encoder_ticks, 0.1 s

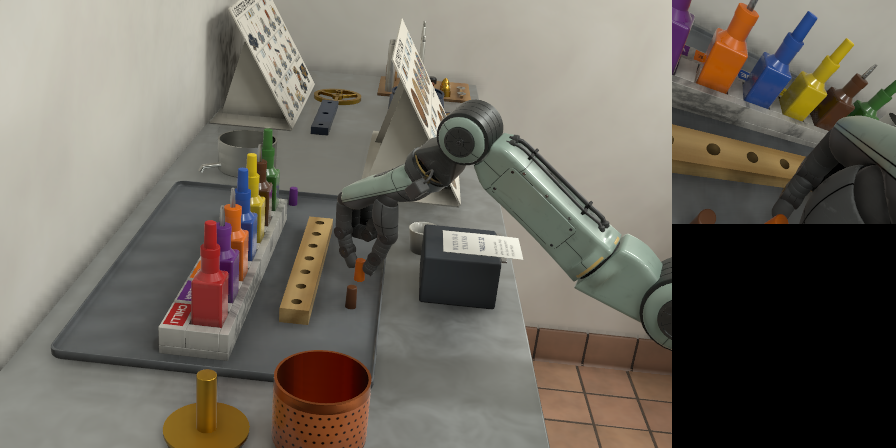R joints 18 12 113 -8 -86 10, 609 -185 49, 5 -3 -100, 86 -51 5, 0, tips 20 43 148, 22 72 150, 8 53 83, -13 48 74. Torso joints 679. Base. Camera 567 943 594, 7 -91 -40, -99 -10 6
2257,2190,3335,1959,1067,2161,0,20,43,148,22,72,150,8,53,83,-13,48,74,679,0,0,2048

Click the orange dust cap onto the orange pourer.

2225,2262,3312,1939,1013,2178,0,21,52,146,23,63,147,8,53,81,-13,49,72,679,0,0,2048
